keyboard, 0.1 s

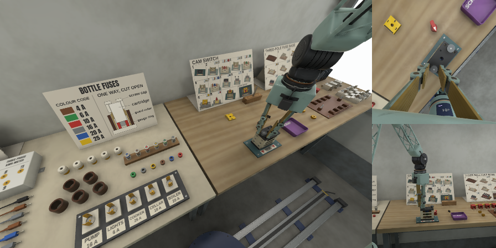R 369 476 411, 0 100 0, 82 0 -57, 32. Base. Camera 602, 0 72 69, 100 0 0

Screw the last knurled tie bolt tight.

> q9
